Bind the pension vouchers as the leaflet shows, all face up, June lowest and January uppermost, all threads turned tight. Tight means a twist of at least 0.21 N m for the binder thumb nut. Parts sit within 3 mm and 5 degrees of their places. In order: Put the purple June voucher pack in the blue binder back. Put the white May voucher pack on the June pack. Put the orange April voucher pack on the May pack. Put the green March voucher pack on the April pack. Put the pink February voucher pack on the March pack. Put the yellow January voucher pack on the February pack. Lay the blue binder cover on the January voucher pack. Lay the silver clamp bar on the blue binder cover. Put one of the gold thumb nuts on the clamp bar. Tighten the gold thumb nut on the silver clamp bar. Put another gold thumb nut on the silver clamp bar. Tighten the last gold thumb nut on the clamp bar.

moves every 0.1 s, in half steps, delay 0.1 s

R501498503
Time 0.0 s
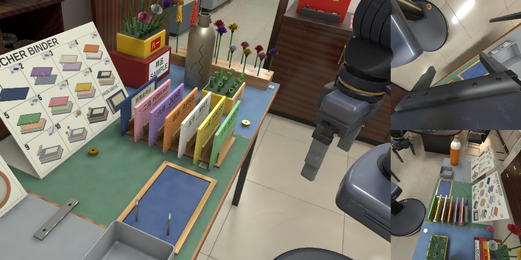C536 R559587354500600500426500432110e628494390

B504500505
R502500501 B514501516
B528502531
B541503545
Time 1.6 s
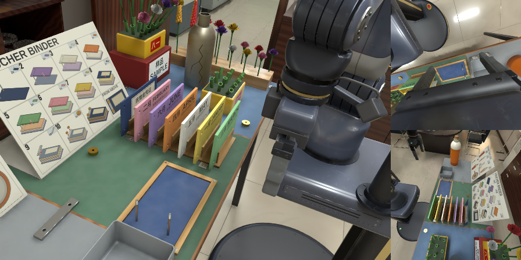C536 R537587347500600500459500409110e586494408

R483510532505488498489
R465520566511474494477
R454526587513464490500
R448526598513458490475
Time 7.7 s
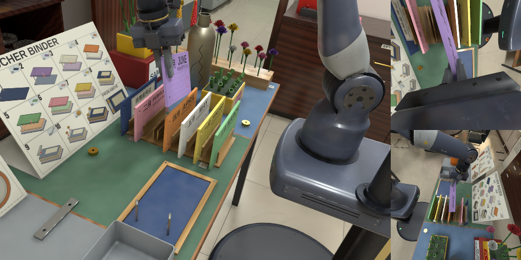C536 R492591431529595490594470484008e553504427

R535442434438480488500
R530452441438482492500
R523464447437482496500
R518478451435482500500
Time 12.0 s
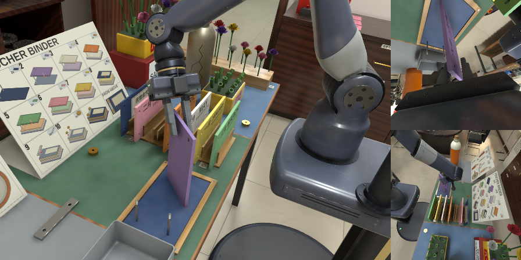C536 R501615402520587455591500541026e552504423

R505502498556500527500
R503502497555500524500
R504500495551500523500
R503500497547500521500
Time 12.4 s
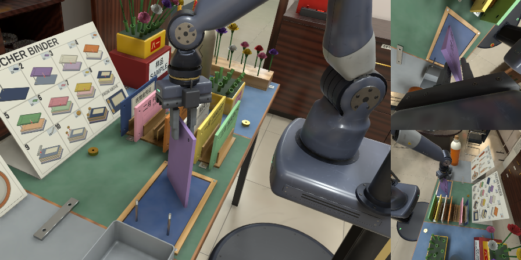C536 R501616401502600496591500541026e563500414

R503502499546500521500
R503502497546500521500
R504502495546500521500
R504502495547500521500
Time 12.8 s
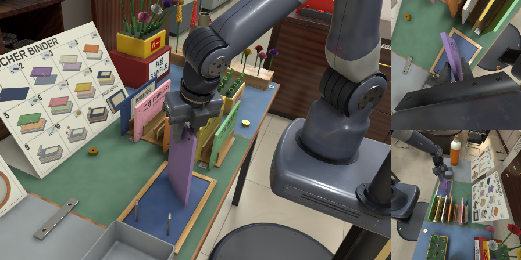C536 R502616399486594530591500541026e564500405

R504502495552500525500
R505502493556500527500
R506500491558502528500
R504498491558500528500
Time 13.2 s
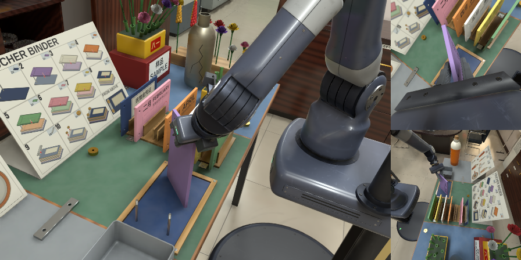C536 R503617398471571564591500541026e558508388

R504498489558500528500
R507500488558500528500
R508500486554500526500
R507500488547500521500
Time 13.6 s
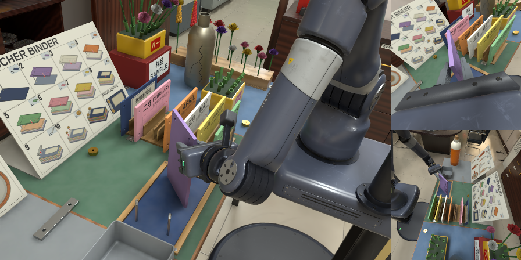C536 R504617394460530587591500542026e552525369

R508502490540500518500
R507502494529502514500
R503500497517502507500
R502500501506500502500
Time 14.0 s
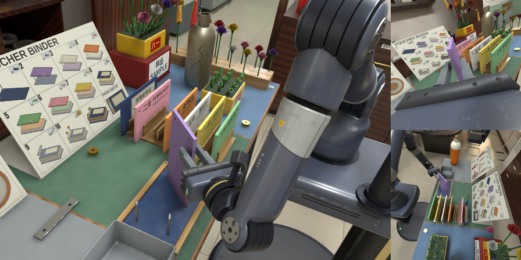C536 R505617392459501591591500541026e548537360

hold
hold
R499498502
R499498502500500500474
hold
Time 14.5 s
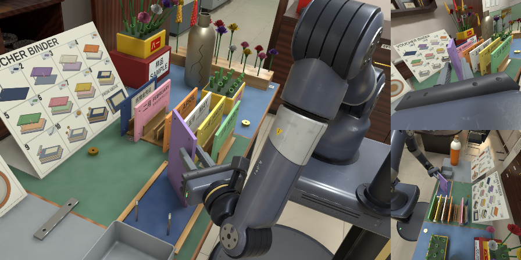C536 R505617392459500591591500541026e548537360

hold
hold
hold
hold
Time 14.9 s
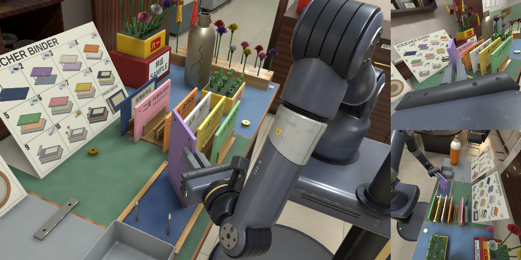C536 R505617392459499591591500541008e548538360

hold
R502490501502498494500
R500478500510494485500
R498480495521488474500
R496494490531482467500
R493508486535478460500
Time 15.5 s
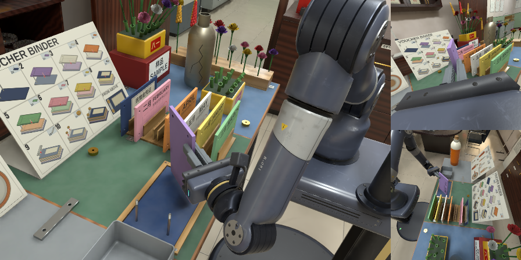C536 R505614391452496588587482546008e550536360

R491516484538478459500
R490518481538478459500
R492520477537478461500
R493522475539478462500
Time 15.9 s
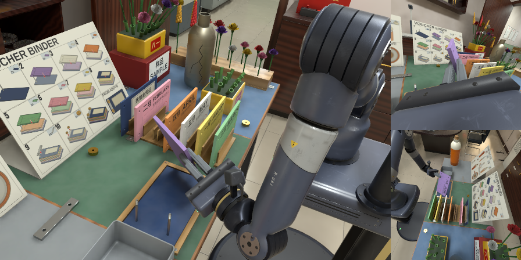C536 R502618387436490576566443549008e551541355

R491522475540478460500
R491524475540478460500
R493524475537480461500
R494524476537480461500
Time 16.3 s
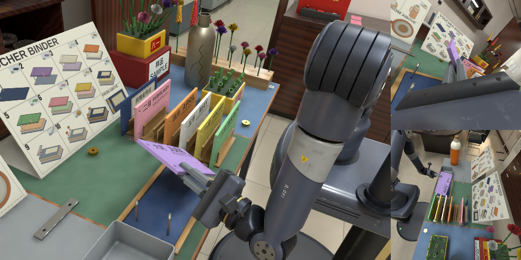C536 R500624381421491561537414536008e553544352

R496524477539478462500
R499524482536480465500
R499522487531484471500
R500520489524486477500
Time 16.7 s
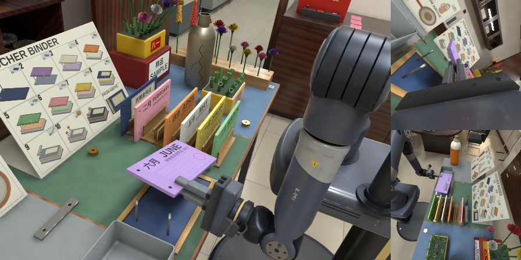C536 R500629376412500547507401513008e554545351

R500520494517490485500
R501516496510494491500
hold
hold
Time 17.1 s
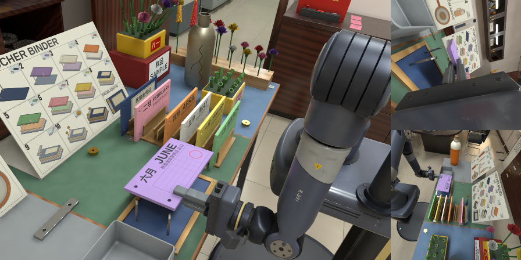C536 R500633374409504541496400502008e554546350

hold
hold
hold
R501498503502500501500
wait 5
R499498504
hold
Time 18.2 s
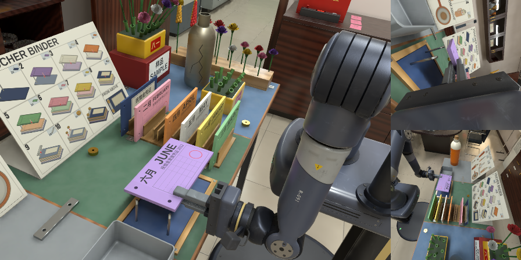C536 R500633374409504541496400502008e554546351

hold
hold
R501502503
R502506501
R502508501500498500500
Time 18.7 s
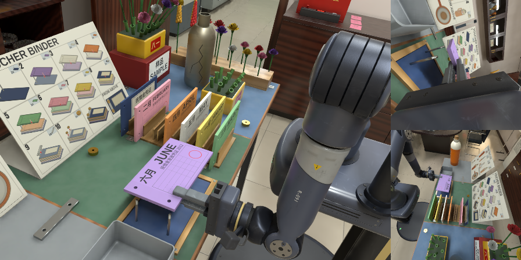C536 R499634374409504541496400502008e554547350

R502510501
R501510503
R502508501500498500500
R502508501
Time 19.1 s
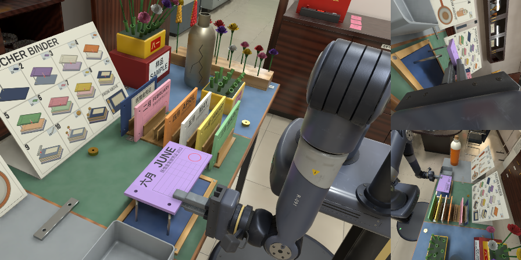C536 R500636374408505540496400502008e553549350

R502510501
R500510500
R499508502
R501506503
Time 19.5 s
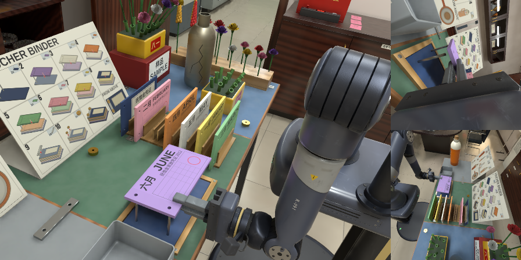C536 R500639374408505539496400502008e553551349

R499504502
R499504502
R502502501
hold
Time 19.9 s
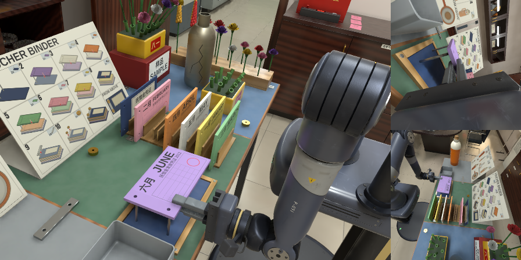C536 R500640374408504539496400502008e552552348

R504502501
hold
R503502503
R500504504
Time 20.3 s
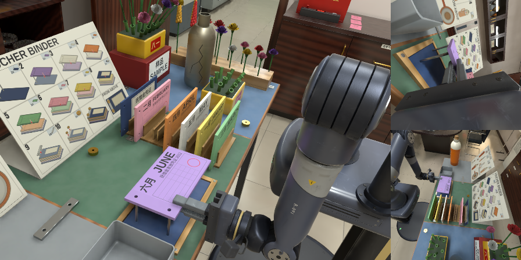C536 R500640374408504539497400502008e553553348

R499504504
R497506501
R498508499500500496500
R500508500
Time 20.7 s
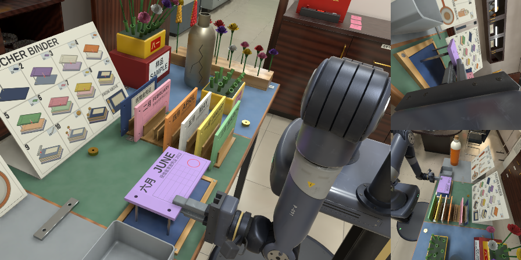C536 R500640374408502540499400502008e552555348

R502508501
R499498502500500500500
hold
hold
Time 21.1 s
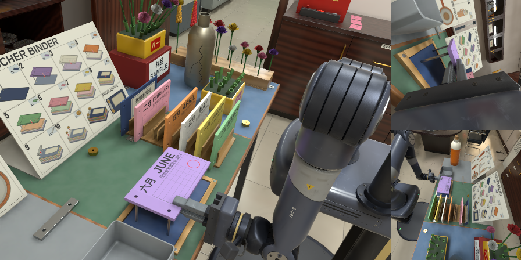C536 R500640374408502540499400502008e552555348

hold
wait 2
R502494501501500496500
R502490501501498492500
R501490503
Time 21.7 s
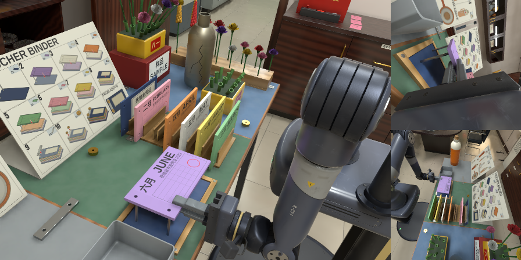C536 R500639374408505539496400502008e553552348

hold
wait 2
R499498502
R497498501
R497498501499502502500
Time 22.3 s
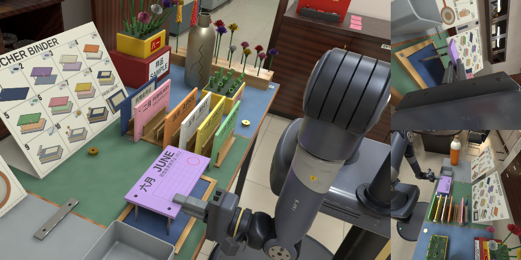C536 R500639374408505539495400502008e552551349

hold
R501500503
R499502504
R499502502
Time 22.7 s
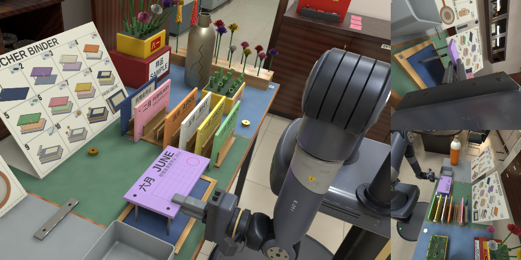C536 R499639374408505540496400503008e552552349

R500502500
R503502499
R504502501
hold
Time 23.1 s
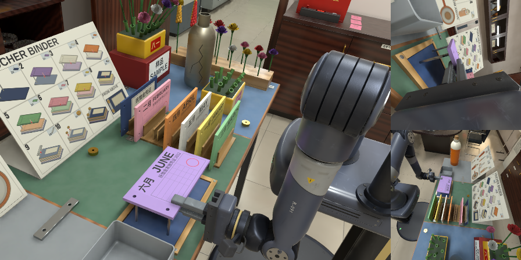C536 R499640374408504540497400503008e552553348

R502502505
R500502504
R499504504
R497504501
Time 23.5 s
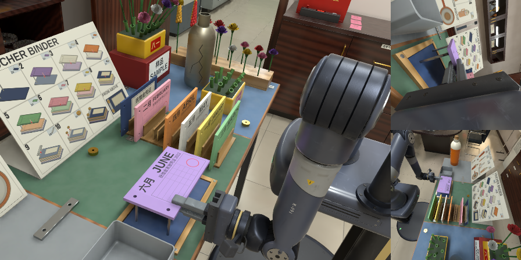C536 R499640374408503539498400503008e552554348

R498506499
R500508500
R501510503
R503510503
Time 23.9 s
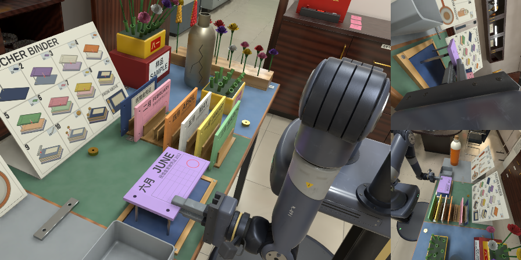C536 R499641374408502540499400502008e552555348

R499498502500500500500
hold
hold
hold
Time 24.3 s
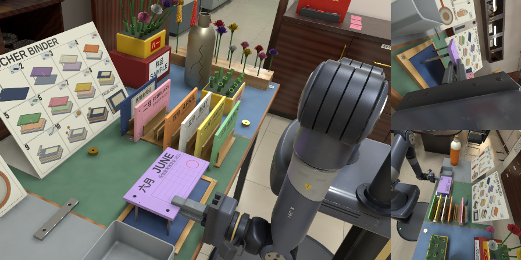C536 R499640374408501540500400503008e552555348

hold
hold
R502494501502500494500
R502488501502498490500
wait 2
